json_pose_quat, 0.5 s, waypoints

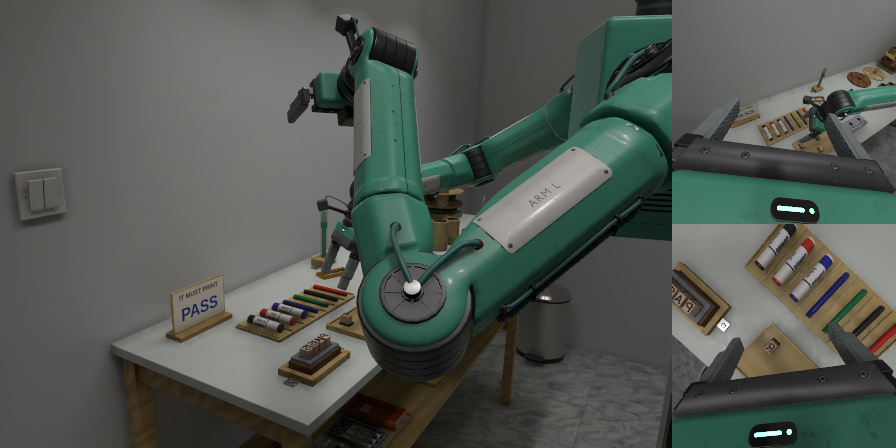R 613 -155 966, 32 25 -91, 60 -80 -1, 110. L 555 80 1336, 62 -68 -39, -76 -65 -6, 110. Camera 263 947 1377, 29 -93 -24, -95 -30 1
{"right": {"position": [0.613, -0.155, 0.966], "rotation": [0.071, -0.929, -0.307, -0.194], "gripper": 0.110}, "left": {"position": [0.555, 0.080, 1.336], "rotation": [0.207, 0.751, -0.365, 0.511], "gripper": 0.110}}

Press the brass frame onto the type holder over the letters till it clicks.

{"right": {"position": [0.641, -0.282, 0.966], "rotation": [0.010, -0.977, -0.041, -0.209]}}
